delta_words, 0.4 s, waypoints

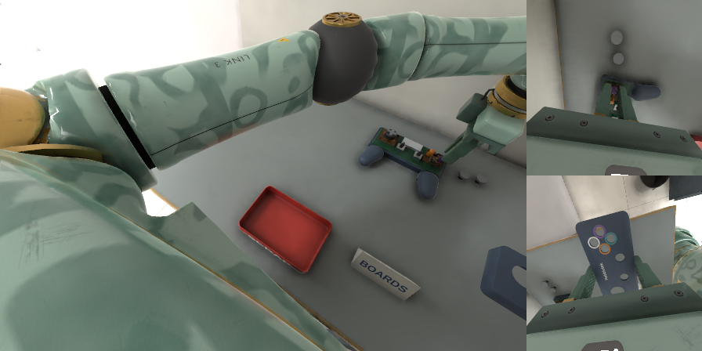R 343 291 3, -1 100 0, -61 -1 -79, 65. L 371 348 266, 0 100 1, -61 0 -79, 13. Base. Head 42 58. Camera 397, 0 85 53, 100 0 0

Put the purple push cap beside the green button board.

R right 0 cw 1 close 10 L left 1 down 9 tipaway 0 B500500500 E500500
